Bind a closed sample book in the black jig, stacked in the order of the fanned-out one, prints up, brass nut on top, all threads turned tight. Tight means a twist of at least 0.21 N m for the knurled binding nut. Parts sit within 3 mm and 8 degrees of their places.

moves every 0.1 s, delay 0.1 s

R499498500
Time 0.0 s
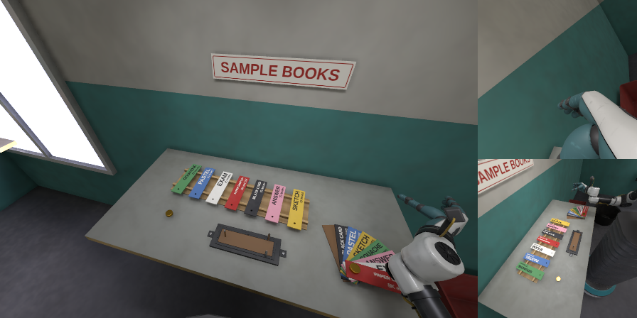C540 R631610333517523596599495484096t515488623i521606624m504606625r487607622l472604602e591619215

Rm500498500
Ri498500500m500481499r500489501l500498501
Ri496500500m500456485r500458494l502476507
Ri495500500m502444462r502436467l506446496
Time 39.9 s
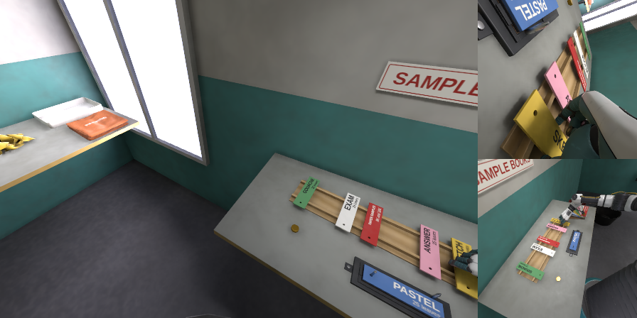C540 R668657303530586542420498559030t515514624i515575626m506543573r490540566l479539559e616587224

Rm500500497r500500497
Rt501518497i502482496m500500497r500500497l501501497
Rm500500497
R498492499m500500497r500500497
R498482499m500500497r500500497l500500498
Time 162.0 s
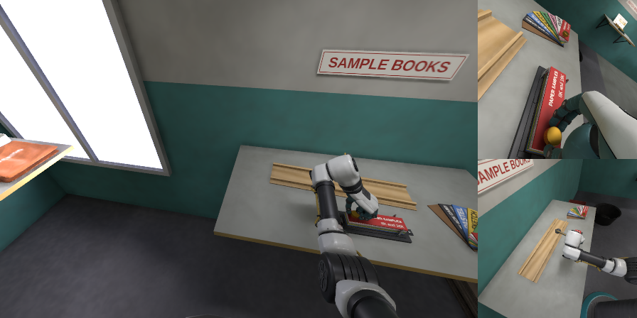C541 R601647347500600500594500466027t515526624i524568625m506568625r490542556l478542551e552611282

R499498498500444500500t500499500m500501500r500498502l500499501
R500498499500444499500t500499500r500499506l501498505
R500499499500444499500r500499505l500498504
R499499499500444500500r500500504l501498504
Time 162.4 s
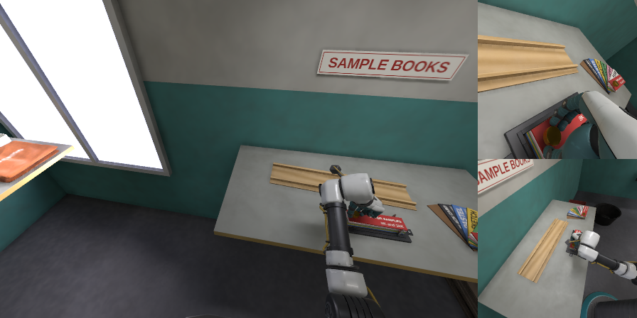C540 R602647347500600500591500540029t515525624i524569625m506569625r490540560l479540554e553624266

R499498499500443500500r500500502l500499504
R499498499500444500500r500500502
R499498499500444500500r500500502
R499498500499444501500r500500502l500500502
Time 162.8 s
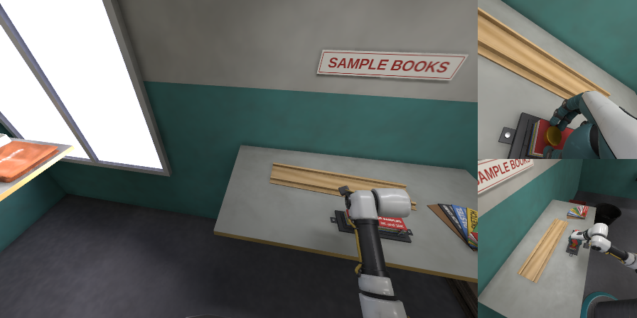C540 R601648347501600500538500593029t515525624i524569625m506569625r490540563l478539558e567627254

R500498500499443501500r500500502
R500498500500444501500r500500502
R500499500500445501500
R500498500499444501500
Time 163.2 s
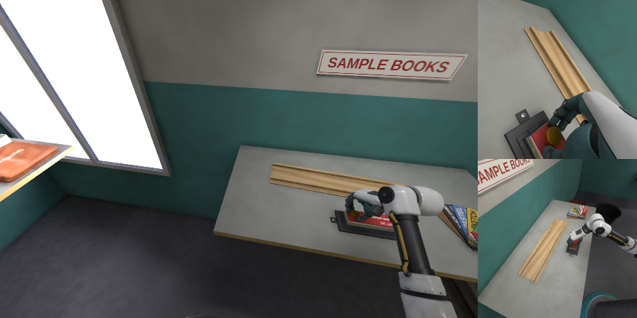C540 R601648347501600500462501593029t515525624i524569625m506569625r490540565l478539560e583619253

R499497500499446501500
R499497500500449501500
R499498500500454501500
R499498499500461500500
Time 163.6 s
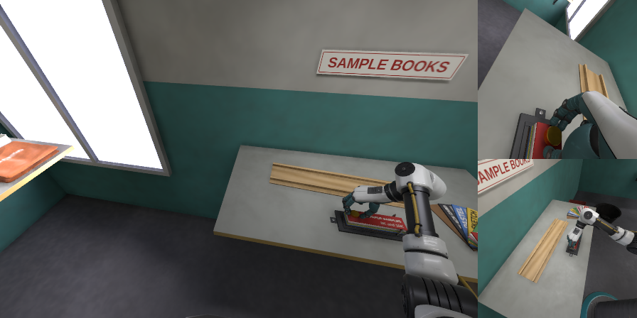C540 R601648347500600500411500545029t515525624i524569625m506569625r490540566l478539560e586607269

R498497498500466500500
R498497498500477500500
hold
R498498498
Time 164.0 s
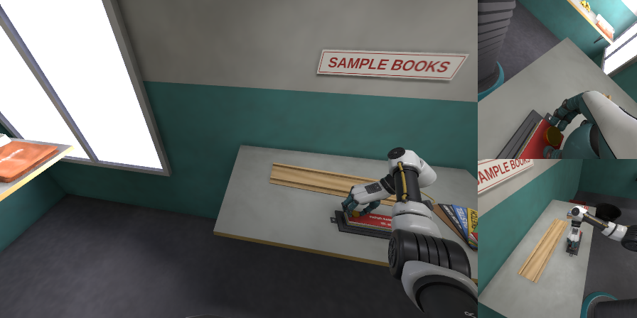C541 R602647347499600500400499507029t515525624i524569625m506569625r490540566l478539560e582593284

hold
hold
Rt500505500i500495500m500495500
hold
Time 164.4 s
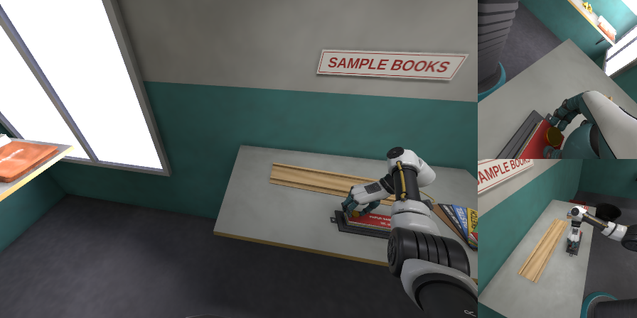C540 R601647347500600500400500506029t515525624i524569625m506569625r490540566l478539560e581592285

Rm500495500
Rt500501500i500499500m500499500
Rt500507498i499498499m500497498r500500499l501500499
Rt501513496i499495498m500495497r500500497l501500497
R499498499500504499500t501515496i499494498m500494497
R499498499500515499500i499493498m500493498r500500497
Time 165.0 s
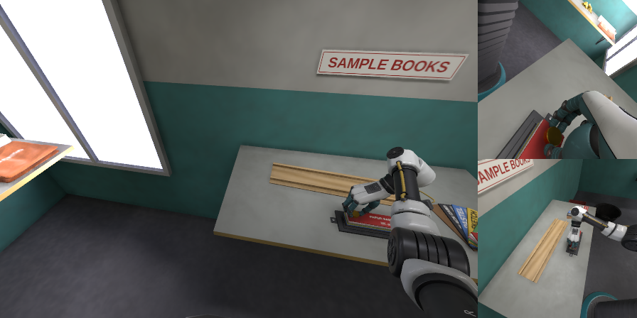C540 R601647347500600500400500507022t515528624i523565625m506565625r490540565l479539559e581592285

R499498498500526500500r500500497l501501497
R499498497501535500500
R499498498501542500500r500500497
R499498498501547500500r500500497l500500498
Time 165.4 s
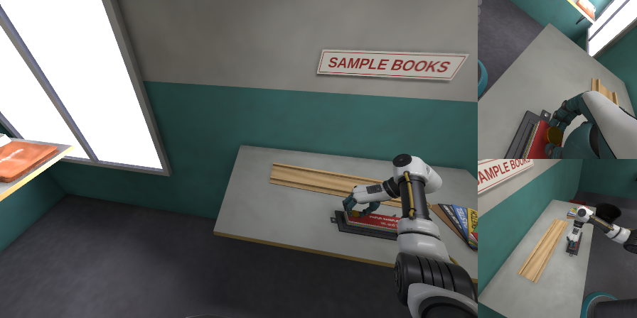C541 R602647347501600500407501536021t514529624i524565625m507565625r490540561l479540555e584603274

R499498498500552500500
R498498499500555500500t503513496r499501497l500500498
R498498499501556500500
R498498499501557500500
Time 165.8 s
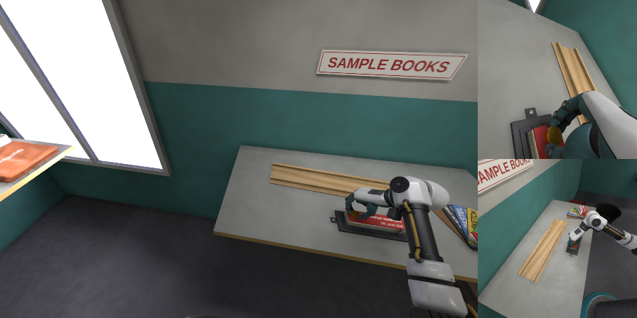C540 R601648347500600499451501587021t514529624i524565625m507565625r490540558l479540553e586615256

R498498499501558500500r500501499l500501499
R498498500501559500500
R498498500500560499500
R498498500499561499500m499493497r500502499l500501499
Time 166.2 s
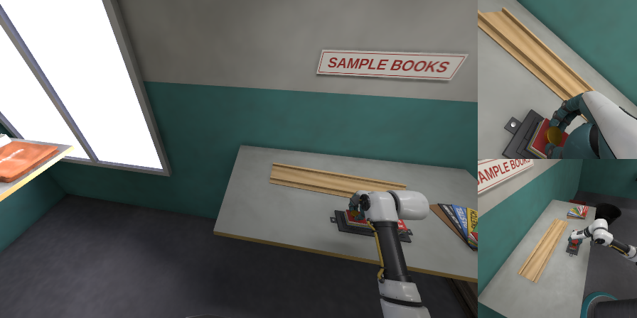C540 R601648347499600500526500597021t514529624i524565625m507565625r490541557l479541552e573625251

R498498500499560499500
R499498500500560499500
R499498500499559499500
R498498500499560500500
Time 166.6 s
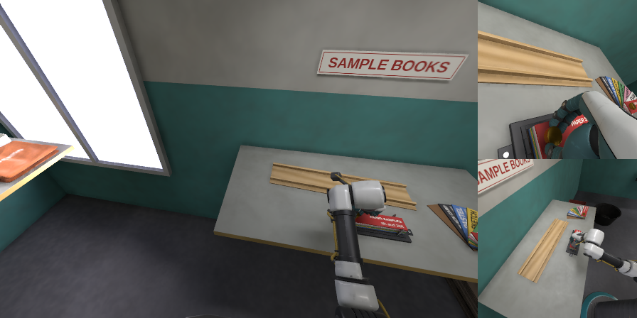C540 R602648347499600501588500547020t515529624i524565625m506565625r490543556l478542551e555626263

R498498500499560500500
R498498500500559500500
R499497499500553499500
R499497499500543499500
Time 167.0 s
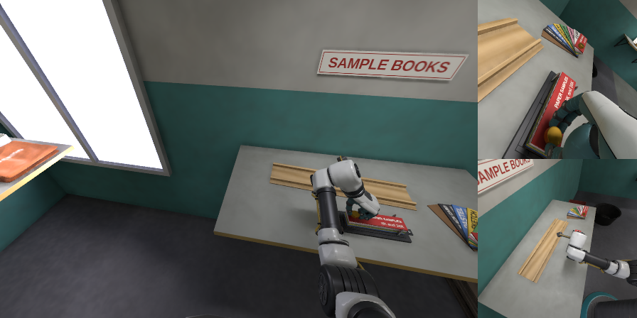C540 R602648347500600500595501467020t514529624i524565625m506565625r490543556l478542551e551614280

R499497498500527500500
hold
hold
R499497499500500500500
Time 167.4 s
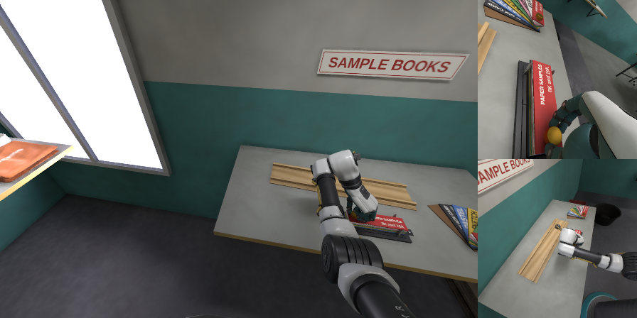C541 R601648346500600500574500432020t515529624i524565625m506565625r490543556l478542551e553604288

hold
hold
hold
hold
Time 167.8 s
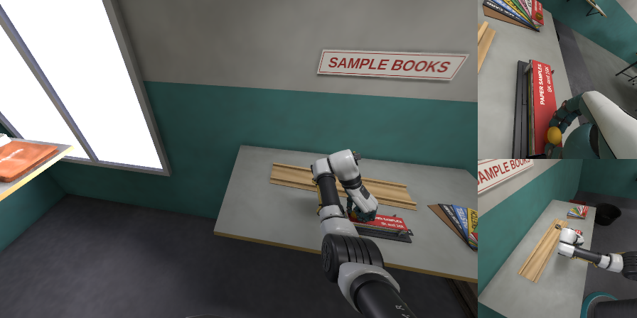C541 R601648347500600500574500432020t515529624i524565625m506565625r490543556l478542551e553604289

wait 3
R500497499500495500500t502507498i500497499m500497499
R500497499500488500500t500499500i500499500m500499500
R499498499500471500500t500498500i500502500m500502500
R499498499500456500500t499498500i500503500m500503500
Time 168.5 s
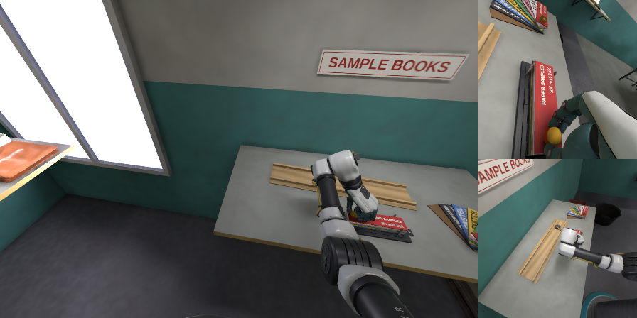C541 R602648347500600500578500438022t515528624i524565625m506565625r490543556l478542551e553606287

R499498498500446500500i500503500m500503500
R499498498500444499500i500501500
R499498498500443499500
R499498499500443500500t500499500
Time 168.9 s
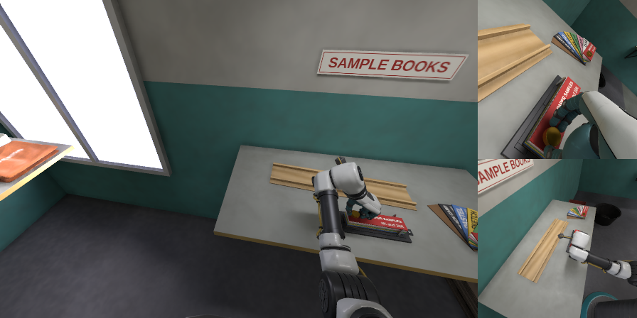C540 R602648347499600500600501499027t515526624i524568625m506568625r490543556l478542551e552620273

R499498499500443500500m500501500r500499502l500499501
R499498499500444500500i500501500r500498506l501498505
R499499499500444500500r500498505l500498504
R499498500500444500500
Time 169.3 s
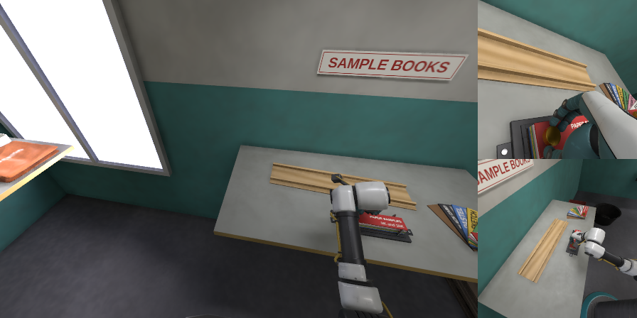C540 R602647347500600500572500569028t515525624i524568625m506569625r490542558l478540552e560627258

R499498500500444500500t500499500r500500502l500500502
R499498499500443501500r500500502
R499499499499444501500
R500498500499444501500r500500502l501500502
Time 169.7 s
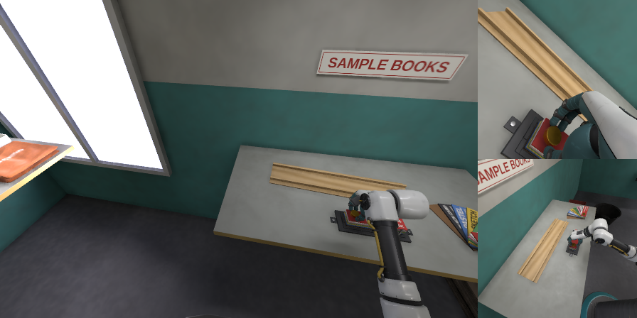C540 R602648347501600500504500600029t515525624i524569625m506569625r490541562l478539556e577623251

R500498500499444501500r500500502
R500498500500444502500
R499498500500447502500r500500502l500500502
R499498500500450501500
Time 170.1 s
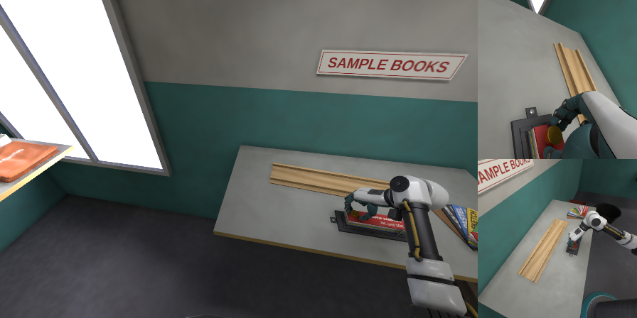C540 R602648347501600499434501575029t515524624i524569625m506569625r490541564l479539558e586612260

R498497499500457500500r500499501
R498497499500463500500r500499501
R498497498500469500500
R498497498500481500500
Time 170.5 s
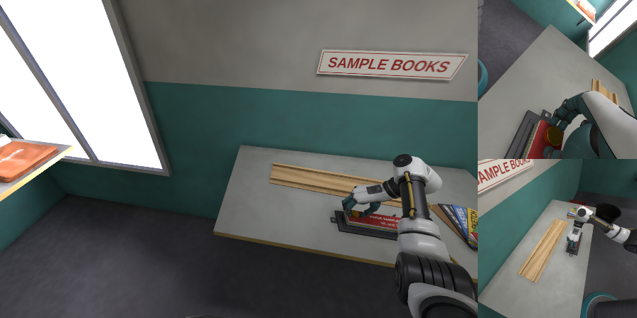C541 R602648347500600500403500523029t515524624i524569625m506569625r490540566l479539559e583599278

R499498498500492499500
R499498498
hold
hold
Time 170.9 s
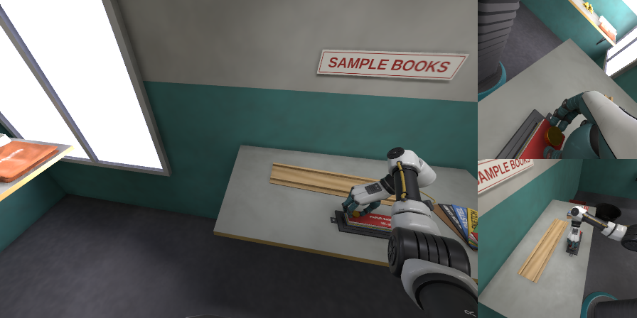C541 R602648347500600500400500506029t515524624i524569625m506569625r490540566l479539560e581592285

Rt500504500i500497500m501496500
hold
Ri500496500m500496500
Rt500503500i500496500m500501500
